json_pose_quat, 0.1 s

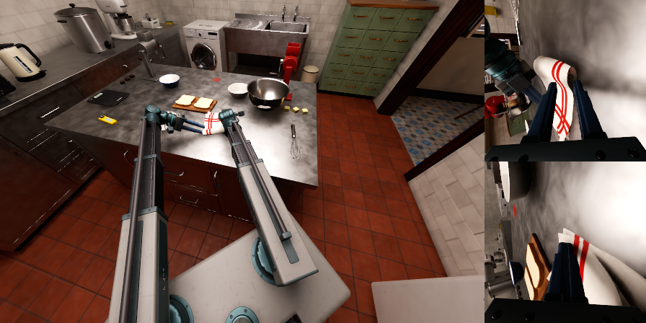R 796 -355 20, 79 -28 -55, -51 20 -84, 0. L 733 -184 31, -30 -81 -50, 6 51 -86, 25. Camera 28 -38 606, 54 -31 -78, -49 -87 0
{"right": {"position": [0.796, -0.355, 0.020], "rotation": [0.277, -0.502, 0.722, -0.387], "gripper": 0.000}, "left": {"position": [0.733, -0.184, 0.031], "rotation": [0.118, -0.101, -0.860, 0.487], "gripper": 0.025}}

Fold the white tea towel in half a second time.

{"right": {"position": [0.796, -0.354, 0.016], "rotation": [0.270, -0.505, 0.725, -0.381]}, "left": {"position": [0.730, -0.191, 0.030]}}
